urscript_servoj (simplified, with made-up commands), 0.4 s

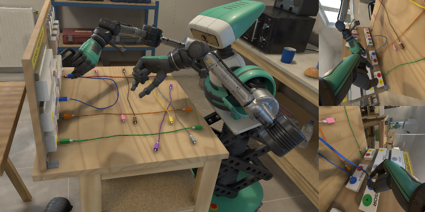R joints 124 13 -81 63 89 -51 -53, 741 74 151, 74 -1 -68, 1 100 -1, 1, tips 15 36 124, 16 58 125, 6 45 63, -10 43 56, -22 42 51. L joints 117 78 -58 119 94 -69 -40, 551 267 179, 66 24 -71, -35 94 0, 18, tips 16 -24 125, 15 -70 125, 6 -43 74, -10 -40 66, -21 -39 60. Torso joints 89. Base. Camera 715 1016 569, -26 -83 -50, -96 25 9
right: servoj([2.1710, 0.2223, -1.4051, 1.0926, 1.5521, -0.8819, -0.9198])
right: rq_move(253)
right: set_thumb([0.015, 0.036, 0.124])
right: set_index([0.016, 0.058, 0.125])
right: set_middle([0.006, 0.045, 0.063])
right: set_ring([-0.010, 0.043, 0.056])
right: set_little([-0.022, 0.042, 0.051])
left: servoj([2.0355, 1.3695, -1.0087, 2.0766, 1.6410, -1.2066, -0.6995])
left: rq_move(207)
left: set_thumb([0.016, -0.024, 0.125])
left: set_index([0.015, -0.070, 0.125])
left: set_middle([0.006, -0.043, 0.074])
left: set_ring([-0.010, -0.040, 0.066])
left: set_little([-0.021, -0.039, 0.060])
set_torso([0.089])
set_base([0.000, 0.000, 0.0000])

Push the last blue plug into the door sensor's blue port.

right: servoj([2.1533, 0.2059, -1.3867, 1.0453, 1.5727, -0.8735, -0.9800])
right: rq_move(255)
right: set_thumb([0.016, 0.044, 0.122])
right: set_index([0.017, 0.050, 0.123])
right: set_middle([0.006, 0.045, 0.062])
right: set_ring([-0.010, 0.042, 0.056])
right: set_little([-0.021, 0.042, 0.051])
left: set_thumb([0.015, -0.024, 0.125])
left: set_middle([0.007, -0.043, 0.073])
left: set_ring([-0.010, -0.041, 0.066])
set_base([0.000, 0.000, 0.0002])
